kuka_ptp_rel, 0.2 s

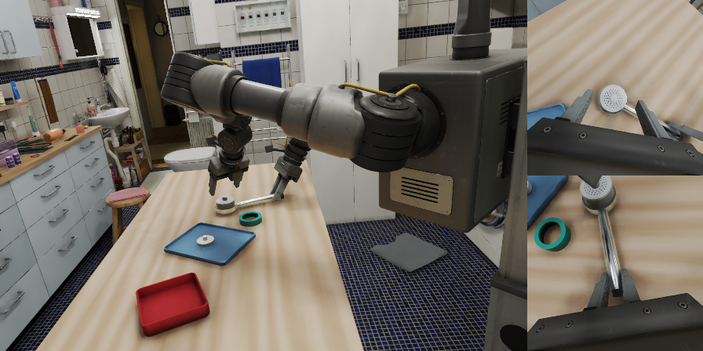R joints 72 10 -73 76 -65 -17 -103, 611 40 18, 22 48 -85, 91 -41 0, 21. L joints 108 24 -124 96 -48 -16 -26, 667 192 85, 53 -6 -85, -11 -99 0, 76. Torso joints 718. Base. Camera -274 780 506, 74 -58 -34, -65 -76 -10

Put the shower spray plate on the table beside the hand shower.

R: GRIP(15.5)
L: PTP_REL {A1 -1.37, A2 -0.35, A3 -0.19, A4 -1.44, A5 1.05, A6 -0.46, A7 -1.00}
L: GRIP(37.8)
